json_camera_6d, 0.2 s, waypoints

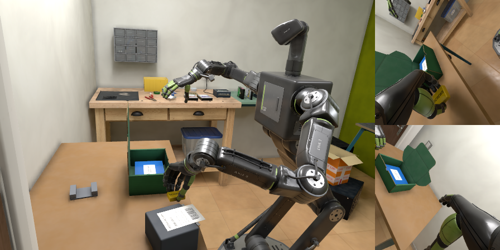R -58 -129 1315, -39 87 29, -74 -11 -67, 96, tips 15 -20 118, 21 113 120, 4 114 121, -12 115 117, -28 112 96. L -34 224 860, -36 91 22, 27 32 -91, 34, tips 15 -20 124, 21 -69 126, 4 -69 125, -12 -62 121, -28 -65 109. Base. Camera 547, 5 -95 -32
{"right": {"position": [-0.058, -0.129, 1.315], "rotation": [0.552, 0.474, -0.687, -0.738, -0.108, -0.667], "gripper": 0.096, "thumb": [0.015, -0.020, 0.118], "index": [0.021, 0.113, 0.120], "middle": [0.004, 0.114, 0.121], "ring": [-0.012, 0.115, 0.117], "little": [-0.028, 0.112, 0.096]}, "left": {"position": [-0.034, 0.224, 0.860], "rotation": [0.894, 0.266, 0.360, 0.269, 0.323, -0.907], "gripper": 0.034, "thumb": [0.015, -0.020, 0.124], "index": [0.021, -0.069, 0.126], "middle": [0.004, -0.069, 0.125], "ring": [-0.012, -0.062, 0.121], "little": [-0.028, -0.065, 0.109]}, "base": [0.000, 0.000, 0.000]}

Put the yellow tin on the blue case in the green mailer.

{"right": {"position": [-0.058, -0.129, 1.315], "rotation": [0.552, 0.473, -0.687, -0.738, -0.107, -0.666], "gripper": 0.096, "thumb": [0.015, -0.020, 0.118], "index": [0.021, 0.113, 0.120], "middle": [0.004, 0.114, 0.121], "ring": [-0.012, 0.115, 0.117], "little": [-0.028, 0.112, 0.096]}, "left": {"position": [-0.037, 0.199, 0.861], "rotation": [0.895, 0.254, 0.365, 0.278, 0.322, -0.905], "gripper": 0.019, "thumb": [0.016, -0.029, 0.123], "index": [0.021, -0.062, 0.125], "middle": [0.004, -0.068, 0.125], "ring": [-0.013, -0.062, 0.121], "little": [-0.028, -0.065, 0.109]}, "base": [0.000, 0.000, 0.000]}
